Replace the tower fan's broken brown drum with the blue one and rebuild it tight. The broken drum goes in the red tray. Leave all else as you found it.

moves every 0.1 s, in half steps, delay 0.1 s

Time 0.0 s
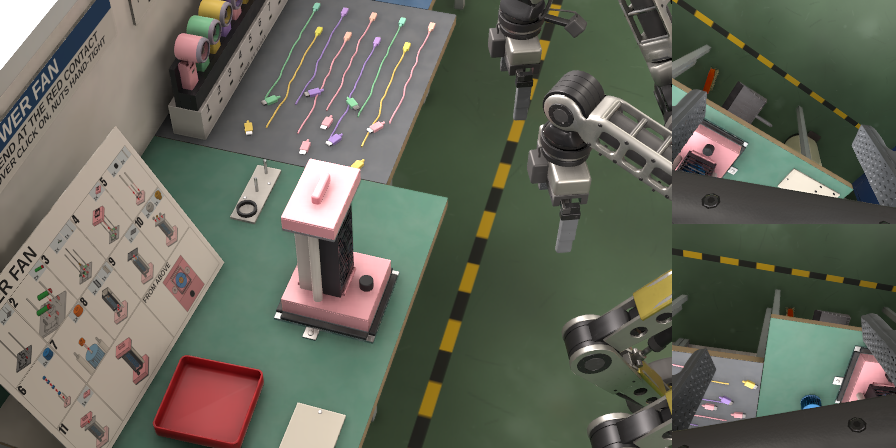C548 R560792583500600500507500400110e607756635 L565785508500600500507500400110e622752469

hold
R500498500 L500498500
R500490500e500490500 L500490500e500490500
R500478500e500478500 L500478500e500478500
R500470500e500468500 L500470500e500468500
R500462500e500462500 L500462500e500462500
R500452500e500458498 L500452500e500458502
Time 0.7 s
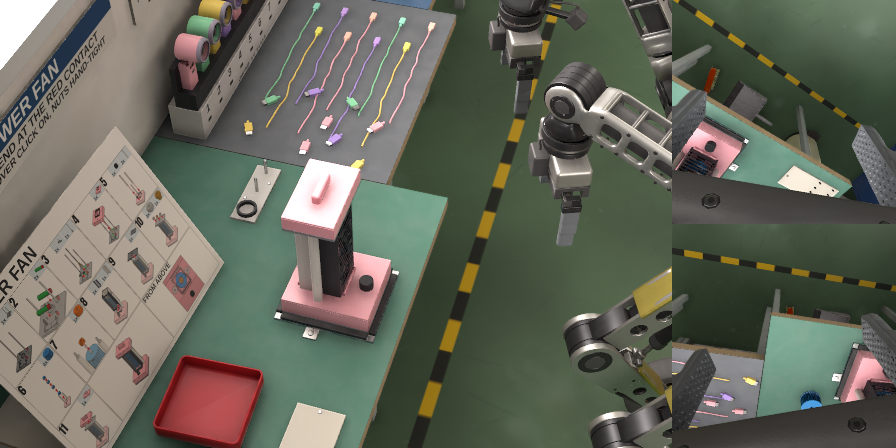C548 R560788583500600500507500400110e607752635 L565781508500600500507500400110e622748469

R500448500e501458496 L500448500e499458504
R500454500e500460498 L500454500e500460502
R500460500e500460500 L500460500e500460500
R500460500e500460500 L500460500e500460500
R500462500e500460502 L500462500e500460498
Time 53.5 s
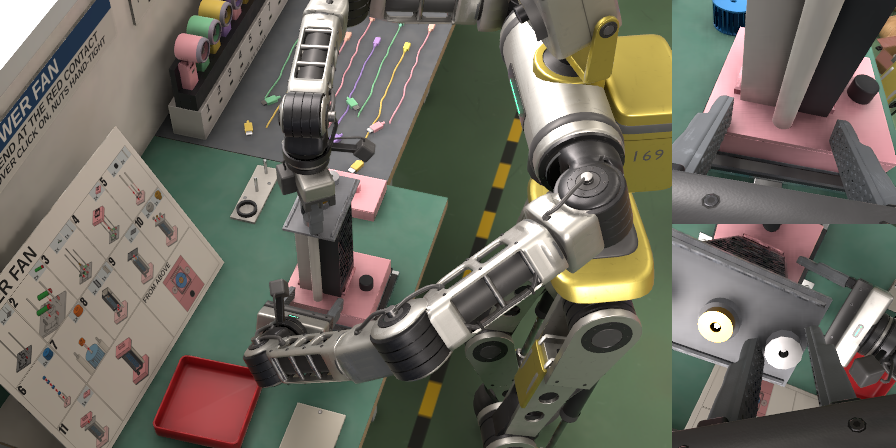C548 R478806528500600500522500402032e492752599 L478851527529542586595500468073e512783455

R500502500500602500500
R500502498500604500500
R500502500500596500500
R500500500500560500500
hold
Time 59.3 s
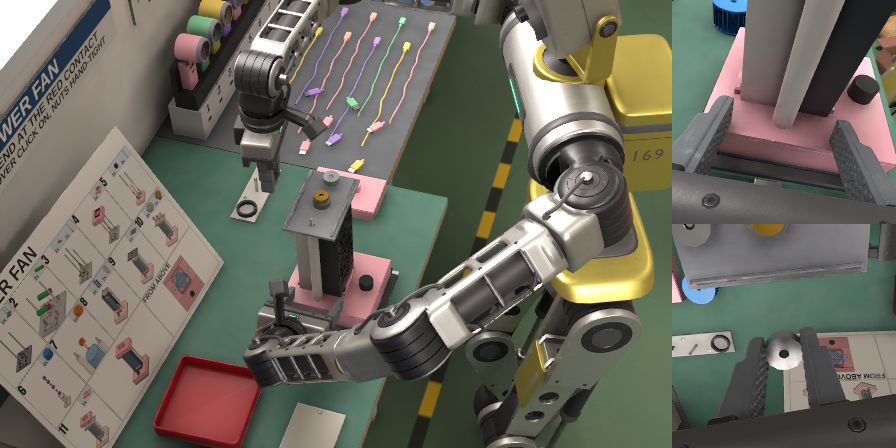C548 R462802546500600500477500403024e493751611 L478851527529542586595500468073e512782455

R481518517500536500500
R481522517500536500500
R483528518500536500500
R483532518500536500500
R483538518500536500500
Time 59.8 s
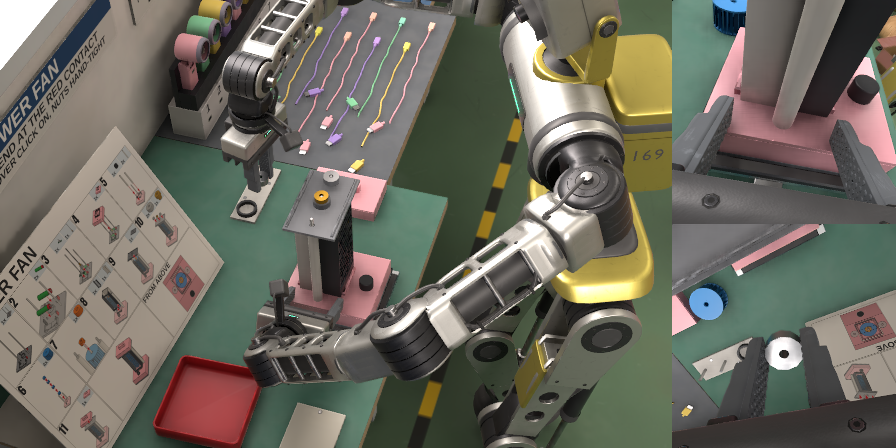C548 R457807551500600500445500416024e493753614 L478851527529542586595500468073e512782455

R483544518500536500500
R481556517500536500500
R483570518500534500500
R486588514500532500500
R486600514500528500500
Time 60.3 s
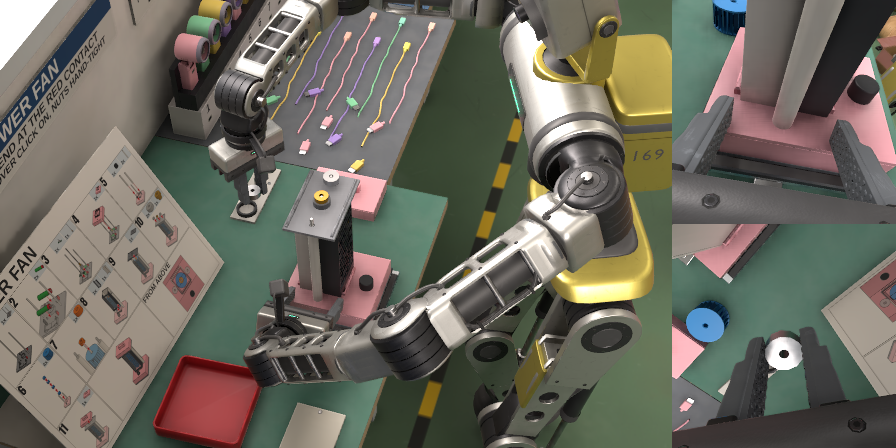C548 R453821556500600500421500439024e493760616 L478851527529542586595500468073e512782455

R489606508500522500500
R493608507500514502500
R495606503500508502500
R498600502500504500500
R498580500
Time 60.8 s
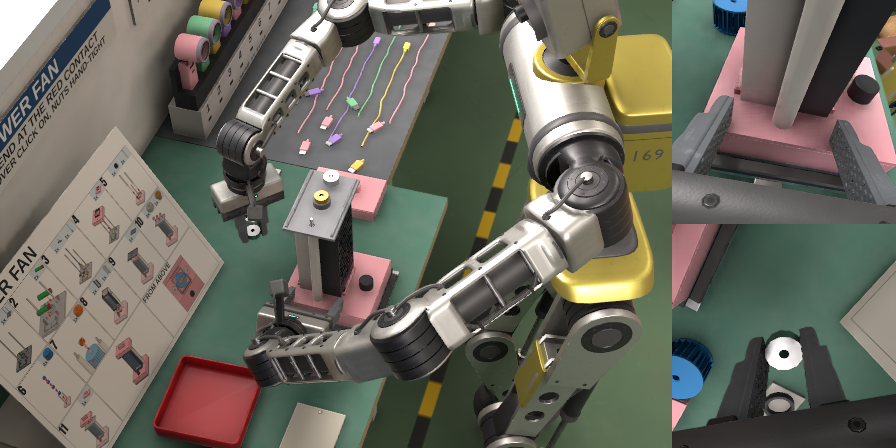C548 R450850558500600500411500455024e493775613 L478851527529542586595500468073e512782455

R498558500
R500536500
R500522500
hold
hold
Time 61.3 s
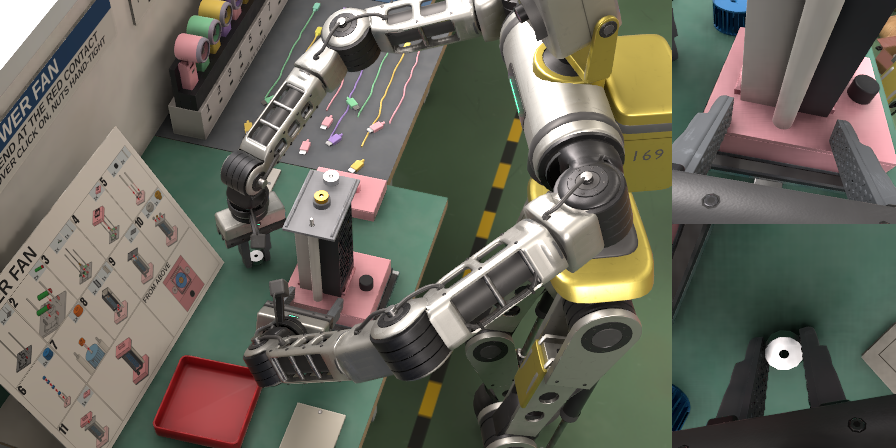C548 R450864558500600500410500455024e495782608 L478851527529542586595500468073e512782455

R500504500
hold
R500504500500500500510
R500504500500500500509
hold
R498494500
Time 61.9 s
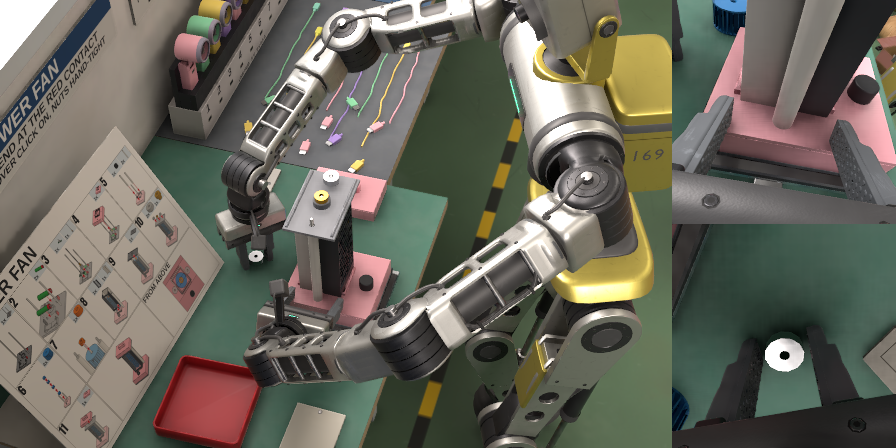C548 R450864558500600500410500455033e495783608 L478851527529542586595500468073e512782455

R498486500
R498474500
R500468500500502500500
R500458500500510500500e492470511
R500448500500520500500
